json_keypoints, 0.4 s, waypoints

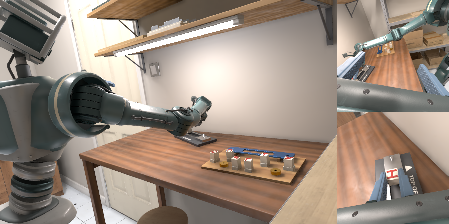R 701 -196 965, 45 65 -62, 82 -58 -1, 23. L 445 104 1212, -23 -95 -20, -85 29 -43, 110. Base. Camera -405 -747 1266, 85 51 -17, 49 -86 -15
{"right": {"points": [646.6, -274.0, 1038.9, 683.1, -183.9, 965.3, 718.0, -208.6, 964.8]}, "left": {"points": [471.7, 218.3, 1236.0, 389.1, 122.7, 1184.4, 500.1, 84.9, 1240.5]}, "base": [0.0, 0.0, 0.000]}

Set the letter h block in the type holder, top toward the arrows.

{"right": {"points": [647.5, -272.7, 1029.4, 687.2, -184.8, 955.9, 715.4, -204.7, 955.5]}, "left": {"points": [471.7, 218.4, 1236.2, 389.2, 122.8, 1184.4, 500.1, 85.0, 1240.6]}, "base": [0.3, 0.2, 0.000]}
